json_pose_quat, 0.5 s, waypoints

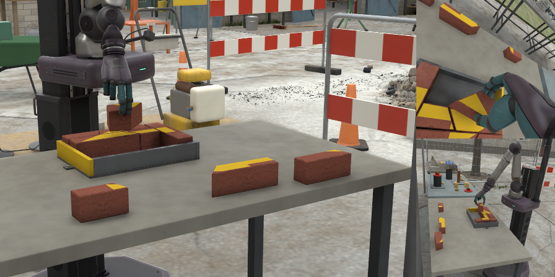R 327 -171 953, -14 10 -99, 79 -59 -17, 42, tips 16 19 124, 24 75 125, 7 76 125, -10 43 56, -22 42 51. Base. Camera 1632 -1463 1340, -60 76 -25, 79 62 0
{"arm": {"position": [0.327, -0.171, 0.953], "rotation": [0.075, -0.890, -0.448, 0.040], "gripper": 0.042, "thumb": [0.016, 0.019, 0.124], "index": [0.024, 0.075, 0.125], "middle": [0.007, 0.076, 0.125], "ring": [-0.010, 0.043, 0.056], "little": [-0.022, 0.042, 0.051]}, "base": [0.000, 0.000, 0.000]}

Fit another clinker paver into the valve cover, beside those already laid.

{"arm": {"position": [0.319, -0.263, 0.943], "rotation": [0.083, -0.812, -0.574, 0.060], "gripper": 0.027, "thumb": [0.019, 0.053, 0.113], "index": [0.022, 0.057, 0.121], "middle": [0.005, 0.058, 0.120], "little": [-0.021, 0.042, 0.051]}}
